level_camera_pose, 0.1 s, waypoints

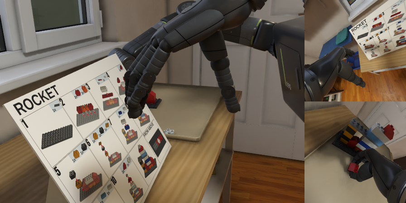R -86 387 1066, -1 100 0, 31 0 95, 29, tips 15 23 125, 24 67 126, 6 67 126, -10 40 66, -21 39 60. L 37 127 363, 0 100 0, 100 0 -10, 96, tips 15 12 123, 21 -106 124, 4 -106 125, -13 -107 122, -28 -104 102. Base. Camera 406, -1 32 95, 100 3 0
R479597517499600500531500595029t500500500i500500500m500500500r500500500l500500500 L509532341500600500600500490096t500500500i500500500m500500500r500500500l500500500 B500500500

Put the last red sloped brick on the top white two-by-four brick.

R479597517500600501530499595012t501519495i498492498m500493497r500500498l500500498
